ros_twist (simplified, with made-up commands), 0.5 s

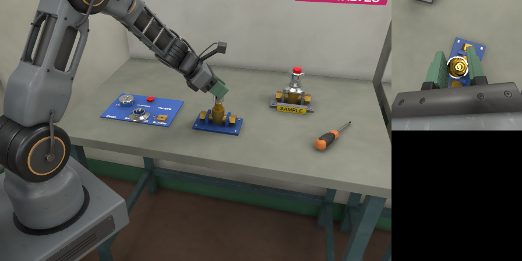R 606 -23 950, 58 -44 -68, -60 -80 1, 31. Base. Camera -95 -588 1430, 59 57 -57, 68 -73 -2

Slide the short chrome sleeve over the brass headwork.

twist: {linear: {x: 0.000, y: 0.001, z: -0.020}, angular: {x: 0.00, y: 0.00, z: 0.00}}
gripper: {position: 0.025}
cmd_vel: {linear: {x: 0.000, y: 0.000}, angular: {z: 0.000}}
